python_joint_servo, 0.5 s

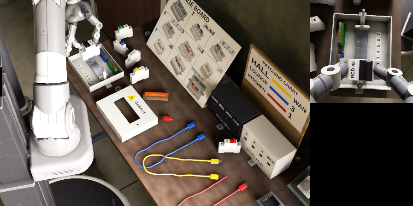R joints -78 40 2 86 -42 92 -142, 211 499 123, 15 -41 -90, -93 -36 0, 39, tips 0 -33 175, 30 107 171, 0 30 177, -30 95 176. Torso joints 717. Camera 188 -936 1521, 13 60 -79, 98 -20 0
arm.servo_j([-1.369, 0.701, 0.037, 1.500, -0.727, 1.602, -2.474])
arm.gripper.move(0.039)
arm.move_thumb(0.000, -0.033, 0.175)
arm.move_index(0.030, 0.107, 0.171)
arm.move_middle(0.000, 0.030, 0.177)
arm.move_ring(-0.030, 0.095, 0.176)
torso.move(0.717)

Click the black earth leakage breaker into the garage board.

arm.servo_j([-1.364, 0.702, 0.042, 1.517, -0.715, 1.567, -2.453])
arm.gripper.move(0.025)
arm.move_thumb(0.000, -0.020, 0.172)
arm.move_index(0.030, 0.108, 0.170)
arm.move_middle(0.000, 0.010, 0.171)
arm.move_ring(-0.030, 0.096, 0.176)
